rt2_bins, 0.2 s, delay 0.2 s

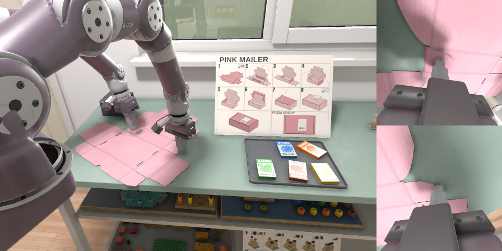R 528 -158 12, 3 -1 -100, -17 -99 1, 0. L 571 90 20, 1 -22 -98, -16 -96 21, 0. Base. Camera -47 -510 524, 74 42 -52, 47 -88 -4

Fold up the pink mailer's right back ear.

0 128 129 134 130 128 128 255 128 128 128 128 128 128 255 128 128 128
